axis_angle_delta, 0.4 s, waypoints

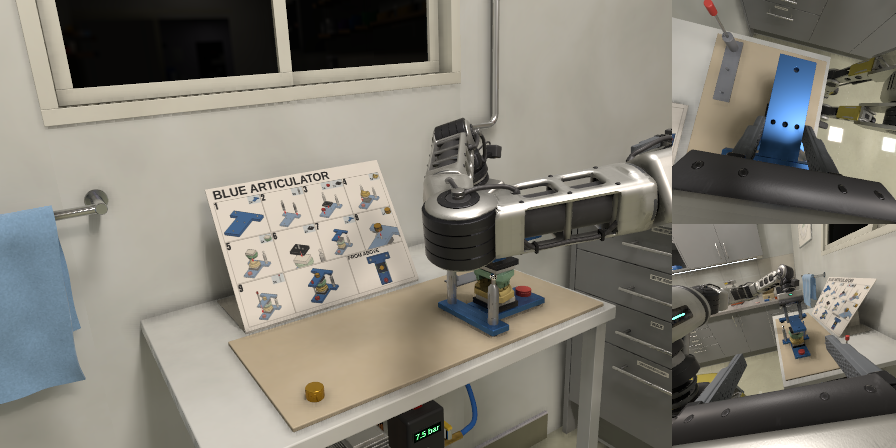R 342 -116 269, 0 99 -15, 100 1 6, 110. L 381 266 161, 5 -41 -91, -99 -11 0, 52. Base. Camera -372 860 474, 90 -34 -28, -38 -92 -8

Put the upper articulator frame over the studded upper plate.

right position: 0.0 0.0 0.0
left position: 0.0 0.1 -0.2; rotation: -0.99 -0.03 -0.12 0.4; gripper: 4.1
base: 0.0 0.0 0.0
